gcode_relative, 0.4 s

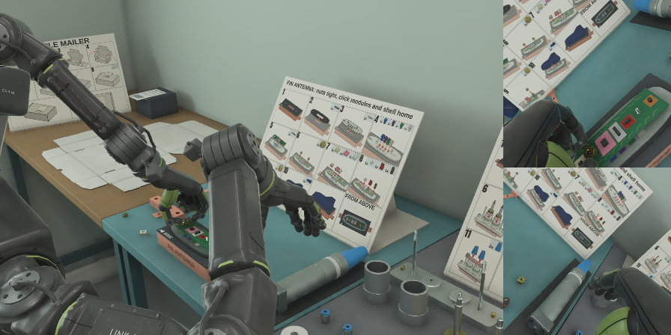R 409 -274 153, 0 1 -100, 98 18 1, 96, tips 15 -12 123, 21 106 124, 4 106 125, -13 107 122, -28 104 102. L 411 42 54, -4 1 -100, -99 15 4, 8, tips 18 -31 107, 18 -64 108, 6 -44 74, -10 -40 66, -21 -39 60. Base. Camera -93 -928 641, 53 75 -40, 80 -59 -6

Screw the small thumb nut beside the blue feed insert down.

T1 G91 G1 X-0.3 Y-0.3 Z0.0
T2 G91 G1 X-1.2 Y0.7 Z0.5 A1.1 B-1.0 C44.0 S8.6
